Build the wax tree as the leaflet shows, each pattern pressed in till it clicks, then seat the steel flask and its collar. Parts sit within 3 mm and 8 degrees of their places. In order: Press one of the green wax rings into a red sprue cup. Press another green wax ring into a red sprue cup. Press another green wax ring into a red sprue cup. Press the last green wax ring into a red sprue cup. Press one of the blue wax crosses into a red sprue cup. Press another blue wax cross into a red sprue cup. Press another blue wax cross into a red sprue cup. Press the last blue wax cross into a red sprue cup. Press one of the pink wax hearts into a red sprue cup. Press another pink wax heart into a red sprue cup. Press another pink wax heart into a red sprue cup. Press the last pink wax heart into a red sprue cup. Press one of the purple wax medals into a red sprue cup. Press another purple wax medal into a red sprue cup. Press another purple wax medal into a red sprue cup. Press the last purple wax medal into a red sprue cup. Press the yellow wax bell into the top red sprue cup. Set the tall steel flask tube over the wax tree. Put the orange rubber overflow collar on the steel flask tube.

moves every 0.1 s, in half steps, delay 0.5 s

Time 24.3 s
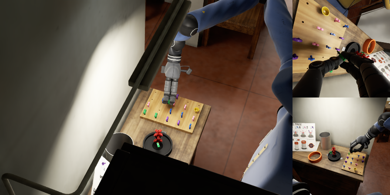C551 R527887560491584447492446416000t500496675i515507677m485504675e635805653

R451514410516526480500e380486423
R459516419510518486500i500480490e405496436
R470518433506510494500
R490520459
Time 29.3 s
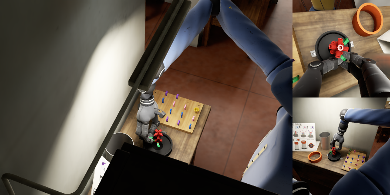C551 R508901522507595468438479425000t500493674i515512677m485510676e577800627

R481472503e499484496
R477464508498498501500e502482496
R483462518498492504500
R495464532496482512500
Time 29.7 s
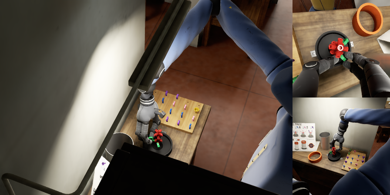C551 R508901522507595468438479425014t500481676i515519678m485516678e577800627

R506468546493468519500
R516474554490456525500
R521480558490448533500
R524484558490444535500e592504552
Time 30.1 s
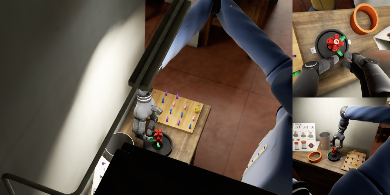C551 R504895523507594468438479424014t500481676i515517678m485517678e577796626

R525486560491444537500
R525492560494444538500
R525506560495446539500
R524522554495450537500
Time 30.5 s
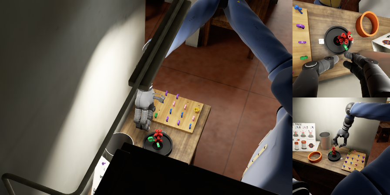C551 R505889532502593464459468414014t500481676i515517678m485517678e588794632

R520534544498460530500
R515540533500474522500e548530521
R510540522500486512500e529526515
R506530508e513520508
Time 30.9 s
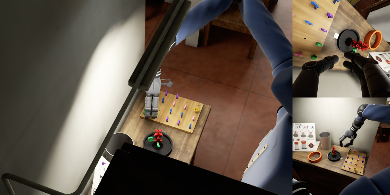C551 R509887545493590457507458410014t500481676i515517678m485517678e607795643

R502518503e506512506
R502506499e505506504
hold
R501498497
